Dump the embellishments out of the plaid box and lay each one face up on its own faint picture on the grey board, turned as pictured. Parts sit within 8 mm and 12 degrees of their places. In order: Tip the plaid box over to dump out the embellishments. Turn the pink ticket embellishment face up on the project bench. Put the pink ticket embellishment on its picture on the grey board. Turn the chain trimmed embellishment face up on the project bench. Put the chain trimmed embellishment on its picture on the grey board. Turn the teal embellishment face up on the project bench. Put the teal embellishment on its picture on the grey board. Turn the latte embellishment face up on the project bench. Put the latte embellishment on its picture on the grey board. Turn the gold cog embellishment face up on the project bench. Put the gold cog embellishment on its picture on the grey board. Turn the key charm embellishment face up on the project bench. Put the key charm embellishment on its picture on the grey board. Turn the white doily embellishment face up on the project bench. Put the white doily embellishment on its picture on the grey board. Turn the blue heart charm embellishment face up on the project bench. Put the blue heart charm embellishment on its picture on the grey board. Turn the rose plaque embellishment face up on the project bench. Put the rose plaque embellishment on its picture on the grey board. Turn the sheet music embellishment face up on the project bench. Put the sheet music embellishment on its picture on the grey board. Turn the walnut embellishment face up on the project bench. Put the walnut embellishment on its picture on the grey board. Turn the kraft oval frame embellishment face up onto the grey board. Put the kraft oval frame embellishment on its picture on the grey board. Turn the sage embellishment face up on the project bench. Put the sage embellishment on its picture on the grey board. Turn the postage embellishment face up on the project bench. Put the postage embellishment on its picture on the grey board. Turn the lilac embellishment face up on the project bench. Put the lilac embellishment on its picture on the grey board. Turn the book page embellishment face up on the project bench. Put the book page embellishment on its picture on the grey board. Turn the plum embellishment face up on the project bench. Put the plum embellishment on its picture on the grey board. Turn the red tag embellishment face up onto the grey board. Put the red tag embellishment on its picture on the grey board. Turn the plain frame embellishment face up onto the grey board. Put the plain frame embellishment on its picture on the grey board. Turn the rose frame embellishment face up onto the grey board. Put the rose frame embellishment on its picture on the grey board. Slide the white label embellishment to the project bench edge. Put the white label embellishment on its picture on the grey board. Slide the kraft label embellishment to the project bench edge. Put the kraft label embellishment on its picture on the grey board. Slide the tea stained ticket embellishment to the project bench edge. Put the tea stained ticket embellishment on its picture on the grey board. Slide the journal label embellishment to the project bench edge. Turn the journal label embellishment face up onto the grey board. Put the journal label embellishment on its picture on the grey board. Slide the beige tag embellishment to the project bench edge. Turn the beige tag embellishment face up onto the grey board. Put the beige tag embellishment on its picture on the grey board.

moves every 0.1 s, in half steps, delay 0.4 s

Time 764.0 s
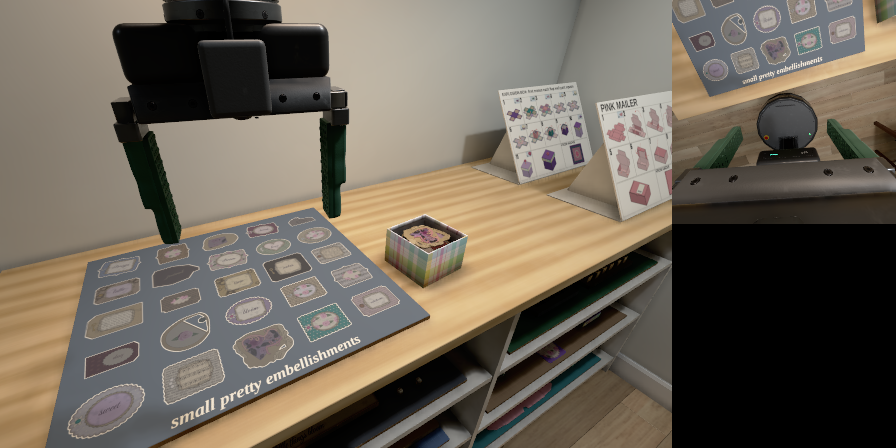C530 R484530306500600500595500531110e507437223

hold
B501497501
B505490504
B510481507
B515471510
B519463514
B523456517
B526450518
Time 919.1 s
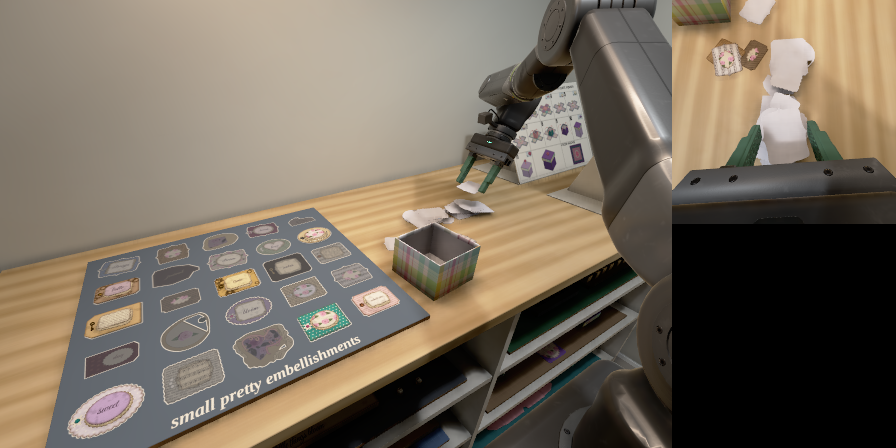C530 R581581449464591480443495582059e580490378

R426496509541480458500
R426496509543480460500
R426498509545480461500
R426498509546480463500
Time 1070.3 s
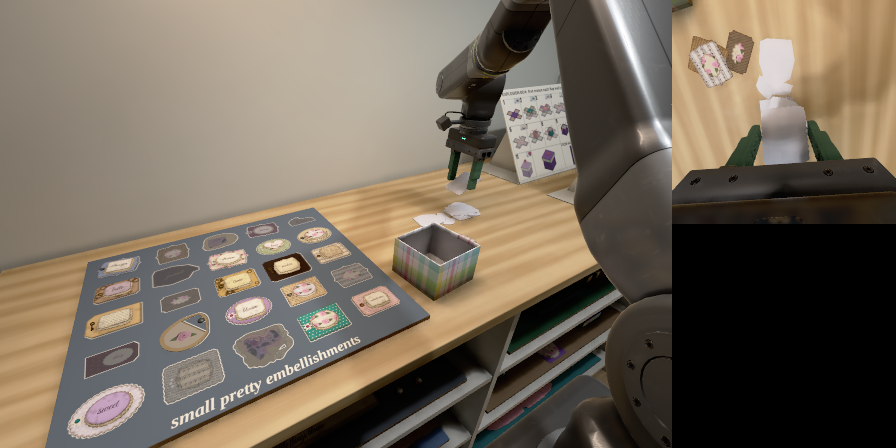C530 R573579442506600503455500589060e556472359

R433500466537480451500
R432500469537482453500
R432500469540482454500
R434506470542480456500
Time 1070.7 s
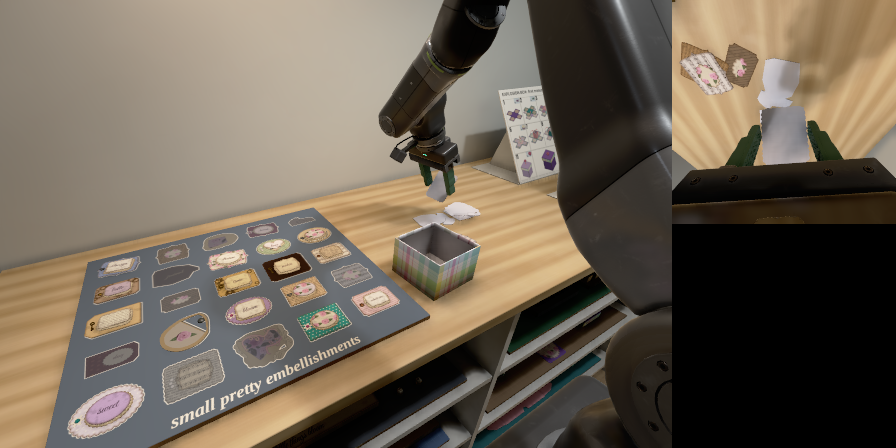C530 R560579436538589525445501583060e543467352

R436518471541480460500
R451542478533486470500
R469562485522490482500
R485552491
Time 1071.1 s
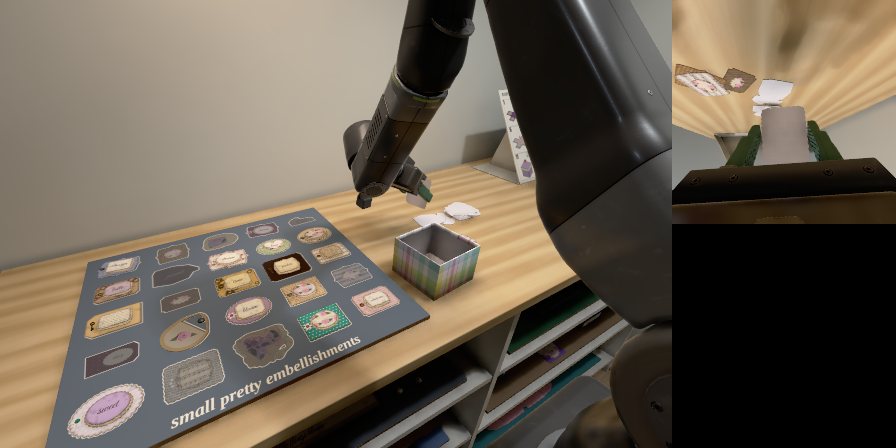C530 R543580428562554557432501573060e525473351

R494530493504500499516
hold
R501502498
hold
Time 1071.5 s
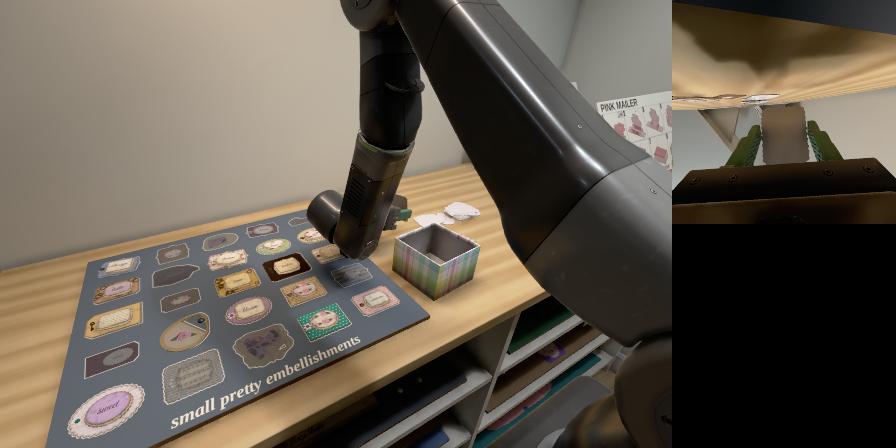C530 R533590423563528572425501566060e514489358

hold
hold
R500498500496500501500
R500490500488500509500
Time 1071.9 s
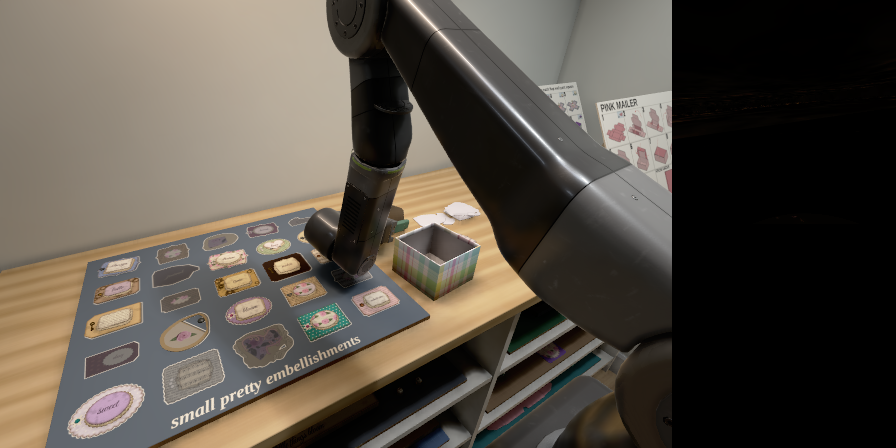C530 R532593423564527572425500566073e513491358

R501482498477500521497
R500488492463500533496
R495496489455500541500
R493502488453500541500
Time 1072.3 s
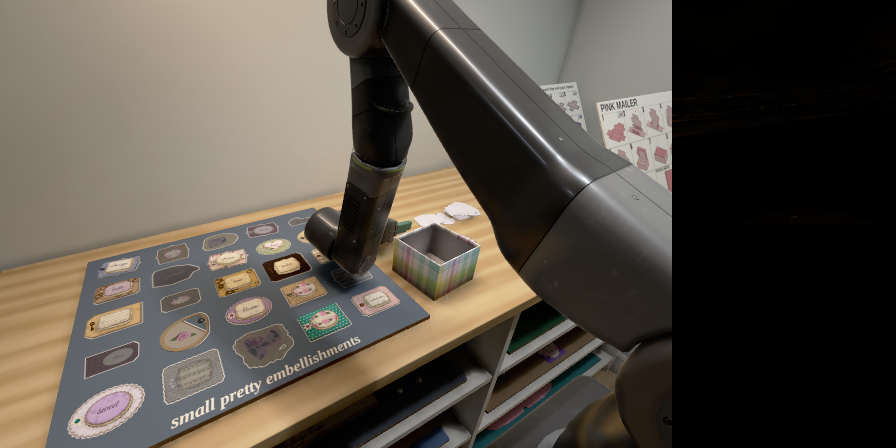C530 R532593423563530571425501566076e514488357

R491504488453500541500
R491506490455500541497
R494506491458500538500
R493508489458500536497
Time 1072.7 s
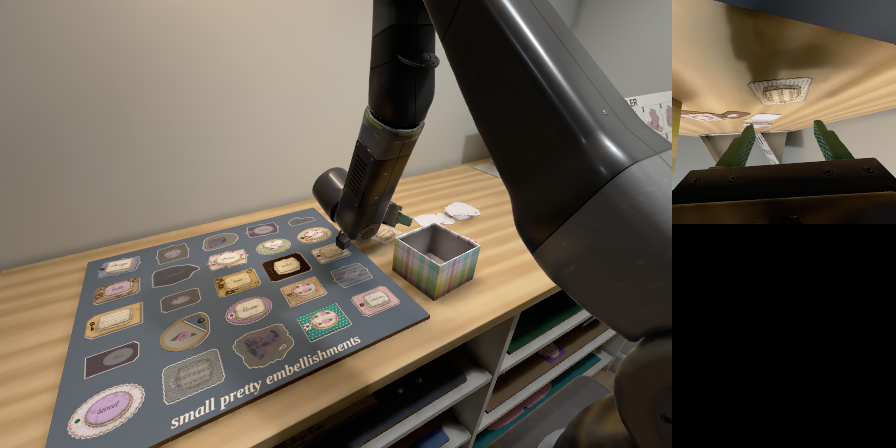C530 R532591421551564558425500566072e523472349

R493510488458500536500
R493510488460500536497
R493508489463500531500
R494506491471498524497
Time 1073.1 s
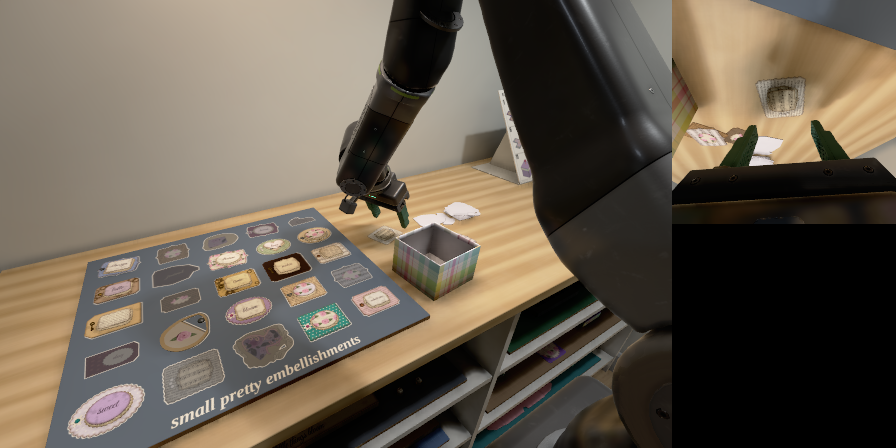C530 R530592420531588535425500566069e528468346

R496502493485498514500
R499498496495500503497
hold
R501500498500500500497
